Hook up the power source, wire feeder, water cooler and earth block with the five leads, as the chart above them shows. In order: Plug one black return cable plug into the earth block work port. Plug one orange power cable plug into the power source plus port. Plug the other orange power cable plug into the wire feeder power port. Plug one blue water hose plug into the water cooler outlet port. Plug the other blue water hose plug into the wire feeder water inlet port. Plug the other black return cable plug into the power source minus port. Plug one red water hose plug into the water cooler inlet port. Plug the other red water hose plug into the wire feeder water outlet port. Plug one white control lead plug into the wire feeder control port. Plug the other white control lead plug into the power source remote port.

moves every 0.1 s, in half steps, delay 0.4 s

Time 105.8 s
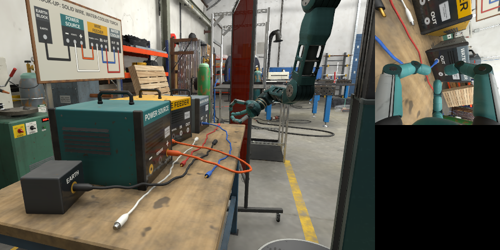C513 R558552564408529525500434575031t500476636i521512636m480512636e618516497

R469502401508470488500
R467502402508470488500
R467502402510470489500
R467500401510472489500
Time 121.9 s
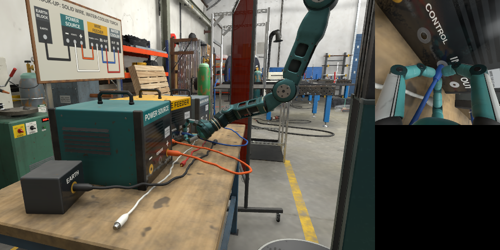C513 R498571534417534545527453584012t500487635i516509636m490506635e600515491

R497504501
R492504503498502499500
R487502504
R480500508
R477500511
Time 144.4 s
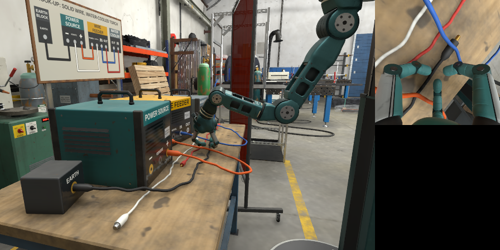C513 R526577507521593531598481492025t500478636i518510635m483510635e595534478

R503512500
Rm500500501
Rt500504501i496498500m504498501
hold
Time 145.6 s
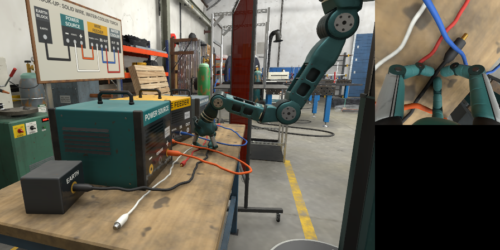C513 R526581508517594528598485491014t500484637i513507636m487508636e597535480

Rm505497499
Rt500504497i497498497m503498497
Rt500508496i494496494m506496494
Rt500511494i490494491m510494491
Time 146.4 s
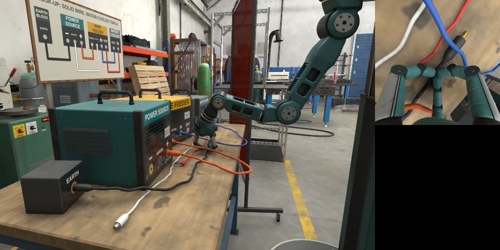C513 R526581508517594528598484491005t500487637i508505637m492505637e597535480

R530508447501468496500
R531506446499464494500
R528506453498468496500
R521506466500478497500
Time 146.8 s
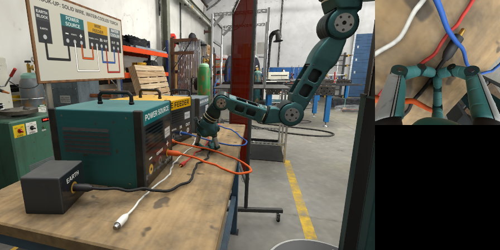C513 R528581504515594530599485499005t500487637i508505637m492505637e600536479

R513506480501488496500t500509494i491495492m509495492
Rt500502497i499499496m501499496
R504506495t500494499i507504499m492504499
R504506495500498497500t500492500i510506500m489506500
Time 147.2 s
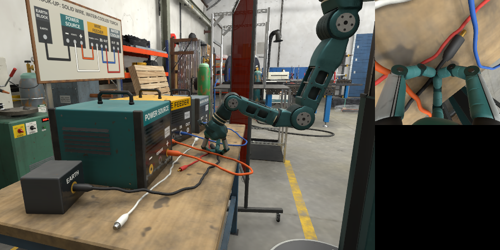C513 R533581495508594533596484521005t500487637i508505637m492505637e609539476

Rt500491501i512507501m488507501
Rt500491502i507504501m493504501
Ri502501501m498501501
R498506499t500494502
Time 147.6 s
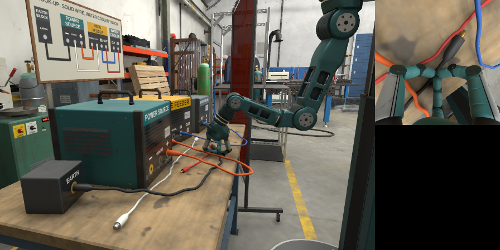C513 R534582493508594533596484524010t500485635i511506635m490506635e611540475

Rt500495503
Rt500495503
Rt500495503
hold
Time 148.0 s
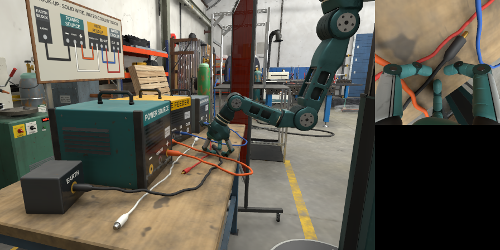C513 R535581493507594533596484525027t500479635i519511636m481511636e611540475

Rt500496503
Rt500504501i495497500m505497500
Rt500505501
Rt500506500
Rt500505499i495497499m505497499
Rt500505500i495497500m505497500
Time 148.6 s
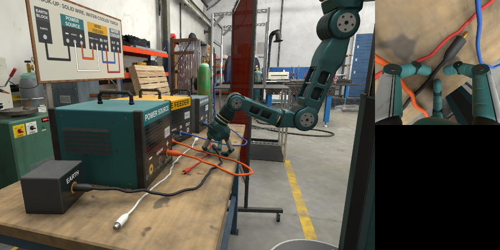C513 R535581493507594533596485525027t500477636i519511637m481511637e611540475

Rt500505500
Ri495497500m504497500
Rt500505499i495497499m505497499
Rt500505499i495497499m505497499
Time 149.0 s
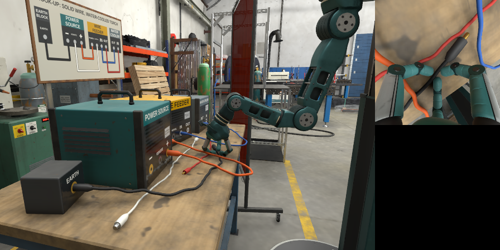C513 R534581492506594533596485525016t500482637i513508637m486508637e611540475

Rt500505500i499499499m505497500
Rt500500499m505497499
Rt500504497i494496496m505497496
Rt500508494i489494492m510494491
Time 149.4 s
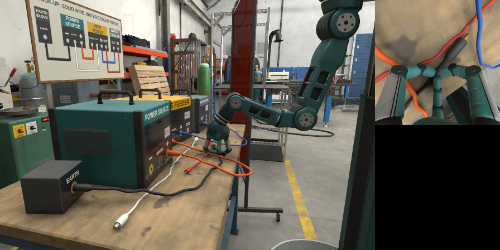C513 R534581493507594533596484525007t500487637i510506638m491505637e611540475

Rt500511493i487492490m513493489
R503506500
R504504498
R508500496500502497500
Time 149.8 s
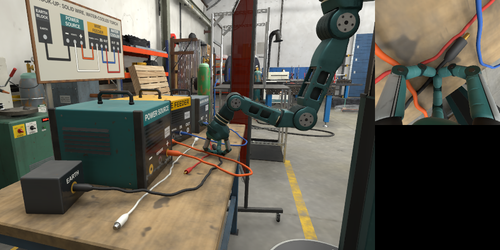C513 R534581493507594533596484525005t500487637i509505637m493504638e611540475

R513498490500504497500
R518496483501506498500
R524494475501510498500
R526498472500512500500
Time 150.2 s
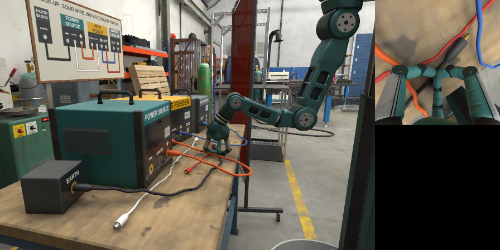C513 R534581493507594533596484525002t500487637i505503636m493504637e611540475

R524504475500510500500
R519506482500508500500
R514506488
R508506493500502497500t500509494i493496493m510494491
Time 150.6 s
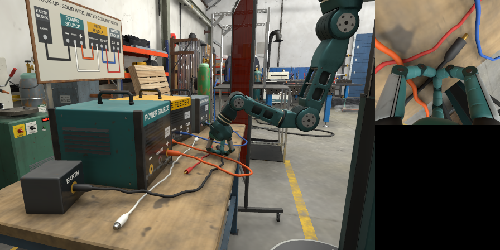C513 R538580489510594533597483520002t500487637i505503636m493504637e613541474

Rt500500496i502501497m500500495
R501504498500500500500t500490499i513508500m489506499
Rt500487500i517510502m485509500
R500500500500500500500t500486502i518511503m485509502
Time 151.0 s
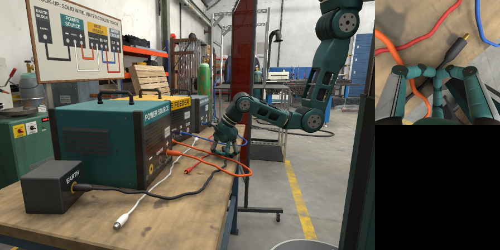C513 R542581485511594532598484514002t500487637i505503636m493504637e616541473

Rt500489502m491505501
Rt500492501i504502500
R497502500t500490503i498499500m501500500
Rt500497501i492496497m506496497
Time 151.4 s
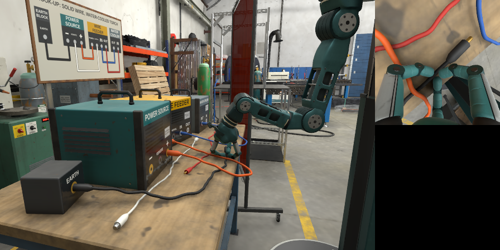C513 R543582485512594532598483513019t500480636i514508635m485508636e617541473

Rt500503500i489494494m511494494
Rt500506498i488493493m512493493
Rt500503501i505503503m495503503
Rt500501501i508505505
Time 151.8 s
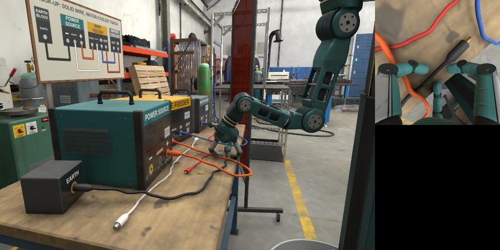C513 R543581485512594532598483513039t500471636i524514636m477513636e616541473

hold
hold
Rt500499501
Rm498501500
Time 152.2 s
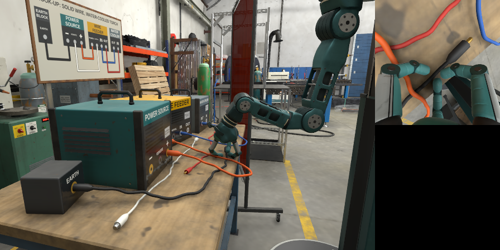C513 R542582485512594532598483513021t500475635i514508631m487507631e616541473

R500496500t500499501
R500486500t500498501
R500472503504496498500
R500458507510494497500
R499454512516490495500
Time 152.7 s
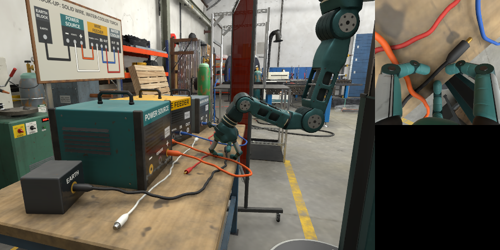C513 R542581485512594532598483513034t500475636i522513636m479512636e616541473

R500462517524484491500t500500499
R502474521529482492500t500501499
R502488521528482493500
R501498518522486494500
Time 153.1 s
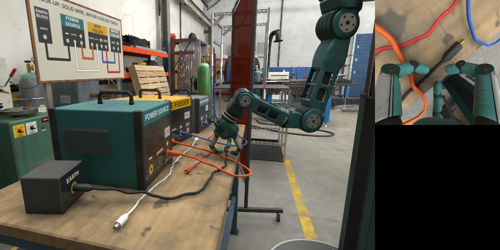C513 R543576486512593535597482515037t500473637i522513636m477513636e615541472

R502502511515490496500
R501504506508494499500
hold
hold
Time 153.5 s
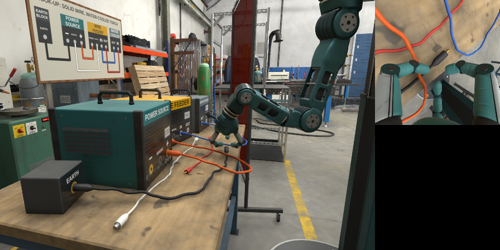C513 R543570490512584554594473522036t500473636i522513636m477513636e613541471

hold
R503506512
R504516525
R503526532
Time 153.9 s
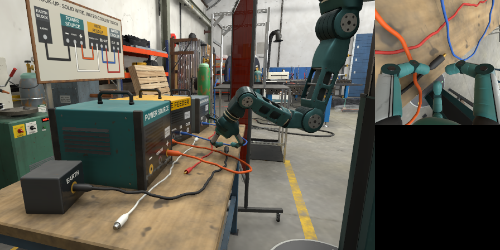C513 R543570492510579560592469525036t500474636i522513636m477513636e615541471

R504534535502498501500
R504538528
R504536515
R501526506500500500500
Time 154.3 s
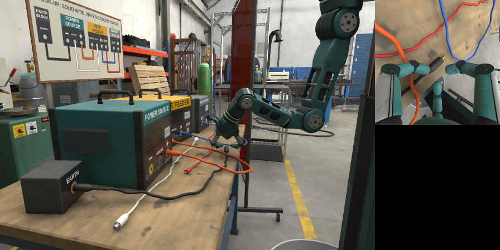C513 R543572495510579560592469525036t500474636i522513636m477513636e616541472

R500516503
R502512501t500502501i498499500m502499500
Rt500504501i496498500m503498501
hold
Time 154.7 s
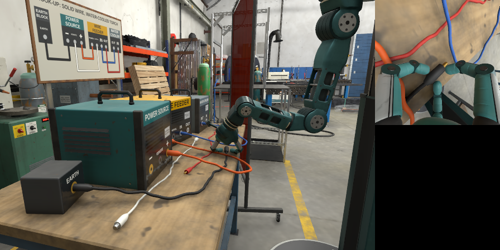C513 R544580501509579561592469525036t500474636i522513636m477513636e619542473

Rt500504500i496498500m503498501
Rt500504500i496498500m504498500
Ri496498500
Rt500503500i496498500m504498500
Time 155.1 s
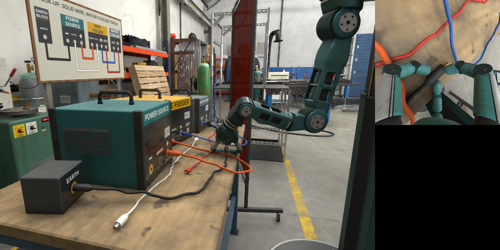C513 R544580500509579560592470526031t500477636i520512636m479512636e619542473

Rt500500499i498499499m501499500
Rt500502498i495497497m504498498
R502506501t500503498i494497497
R502502497m504498498
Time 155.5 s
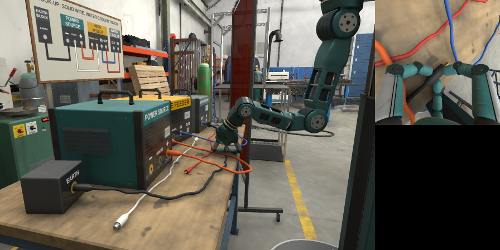C513 R544580500509579560592470526024t500480637i518510636m482510636e619542473

R511492486
R519484474
R523474470t500503498i497498499m504498498
R524470471t500504498m505497497
R517472480t500505498i497498499m506496497
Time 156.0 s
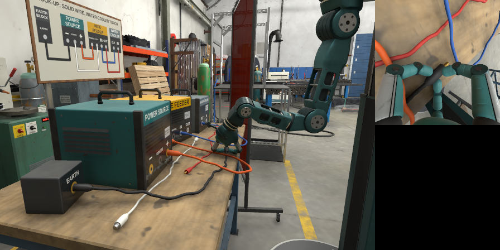C513 R544580500510579561592469525022t500481636i516509635m483510635e619542473

R508480489t500505497i496498498m507496496
R504490495t500506496i496498498m508495495
Ri496498498
Rt500507496i496498498m509495494
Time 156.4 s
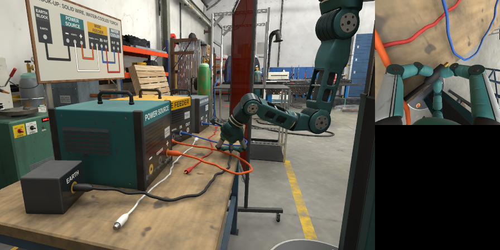C513 R549575494509579561592470525019t500481636i512507634m483510636e622542472

Rm510494493
Rt500508495i497498499m511494493
Rt500509494m512493492
R500498497
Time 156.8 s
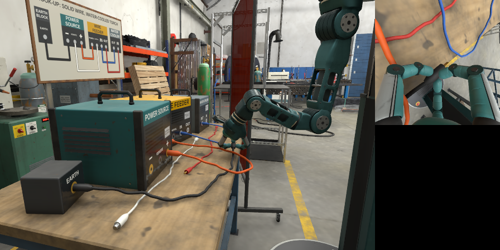C513 R550573493510579561592469525017t500481636i510506632m483510636e623542472

R505496486500498500500
R510490470500496500500
R520484447500492500500
R525480426501490498500
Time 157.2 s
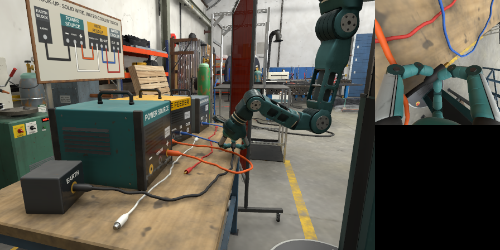C513 R550573493510579561592469525015t500481637i508504631m483510637e622542472

R530476410501488498500i500500502m512492491
R530474400500486500500
R522476397501484498500t500511494i496498499
R509482394501482498500
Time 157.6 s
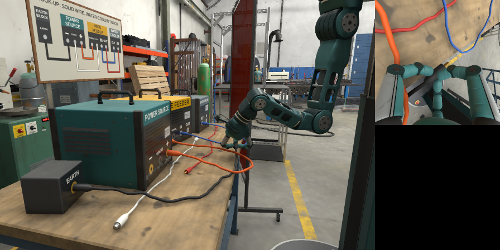C513 R552570486508579561591469528014t500481637i507504631m483510637e624543471

R492490394501480498500
R480496393501478498500
R472498394503476500500
R470500397502474501500
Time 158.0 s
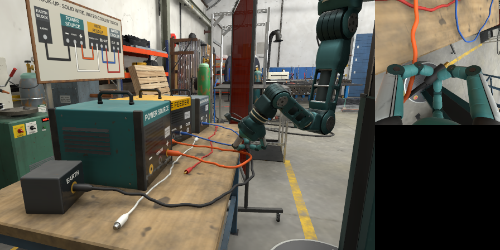C513 R558565466501578563587469538014t500481637i507504631m483510637e624542467

R472500401502472501500
R475500406502468501500
R474498411502464501500
R471498418502462501500
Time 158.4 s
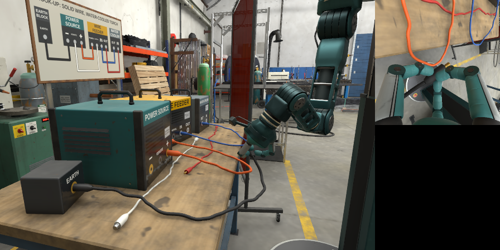C513 R554564442490576564579467551012t500482638i504503629m483510637e617540457

R463498432502462501500
R452498454502462501500
R436496479502462501500
R423494500502462504500
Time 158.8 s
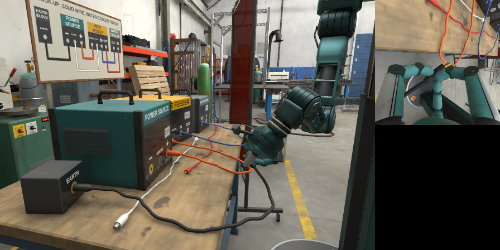C513 R548564421475574562565466567012t500482638i504502629m483510637e612536447

R414492515502462504500
R409492522502460504500
R405492524500460503500i500500502
R405490524502462504500
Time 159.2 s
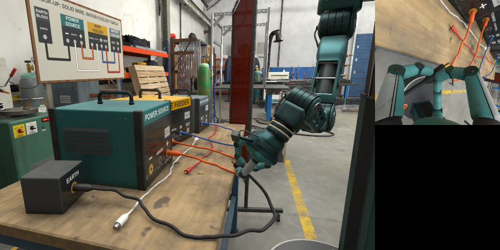C513 R536563410458572554544464582012t500482638i504502629m483510637e609533443

R405490524502462504500
R409494524502462504500m514492490
R415498524502464504500
R423506520500470503500
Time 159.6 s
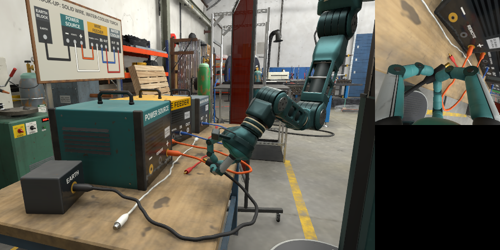C513 R516562414442570541519463591012t500482638i504502629m483510637e602532447

R438522516500478503500
R456534512500486503500
R472540507
R482538504
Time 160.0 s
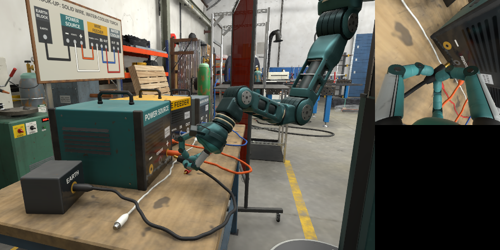C513 R496560419431568524495462592012t500482638i504502629m483510638e592529451

R490528503
R496516502m513492490
R497506500t500508494i502501503m510493493
Rm510493493
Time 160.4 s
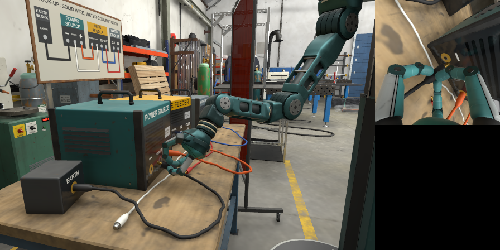C513 R485567421428567517485461591012t500482638i504502629m483510638e585525453

R500500500m510493493
Ri501501502m510493493
hold
hold
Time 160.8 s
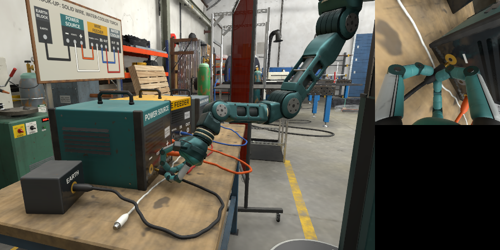C513 R483571422427567517485461591012t500482638i505503630m483510638e584524453

hold
hold
R497498500500498500500
R494496501
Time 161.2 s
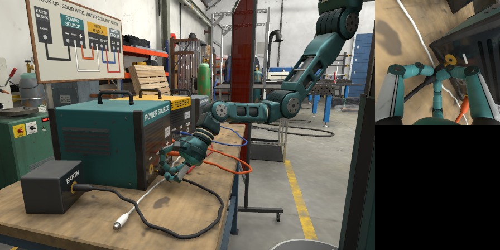C513 R483571422427567516485462591013t500482638i505503631m483510638e584524453

R492496501
R492496501
R492496501t500507496i500500501
R492498501
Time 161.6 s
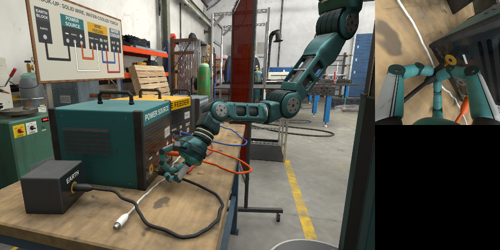C513 R483571422427567516485461591013t500482638i505503631m483510638e583524453

R490500503
R490498503499500502500
R493498502500500507500
R496494502502500514500t500507495i499500500m511493492
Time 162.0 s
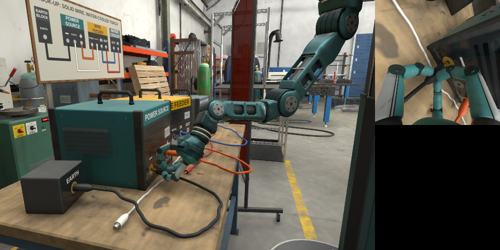C513 R481571422427567516484461591012t500483637i505503631m483510638e582522453

R496490502504500525500t500508494i498499499m512493491
R493488502506498532500t500509494i497499498m513492490
R494488501506498529500m514492490
R494488501503500522500
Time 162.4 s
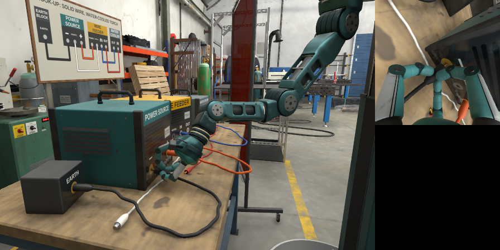C513 R480571422425565516486461591012t500483638i505503631m483510638e581522453

R493492502
R490492503
hold
hold
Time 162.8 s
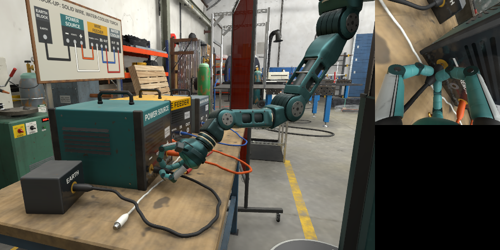C513 R480569422414549517493456589012t500482638i504502630m483510638e587527454

hold
hold
R497498500500500503500t500505497i499500500m508496495
R500500500t500501500m501500500
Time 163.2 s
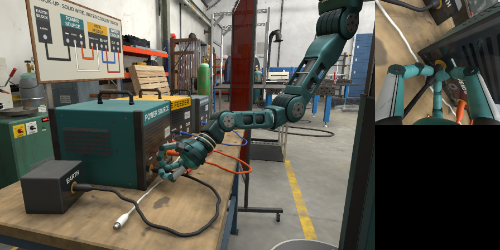C513 R479568423413547518494455589012t500482638i504502630m483510638e588527454

Rt500499500i501501500m499500500
R502500501t500498500i502501500m498501500
R506508499502504507500t500497499i503502500
R511516498503506512500t500497499i503502500m497502499
R512520497504508515500t500495499i510506503m496502499
